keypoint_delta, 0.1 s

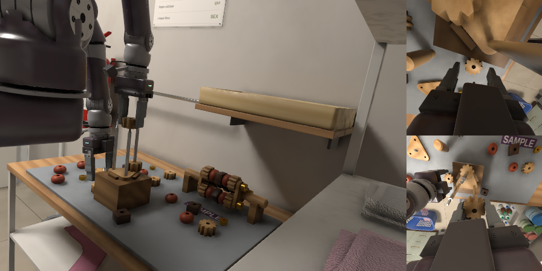R -186 134 759, 0 100 0, 94 0 -35, 46. L -286 333 835, 12 99 -8, -49 -1 -87, 65. Base. Camera 405, 3 19 98, 99 -14 0

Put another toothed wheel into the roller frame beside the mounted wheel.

R500513499505501499496501503 L500522500500500502500499502 B500500500
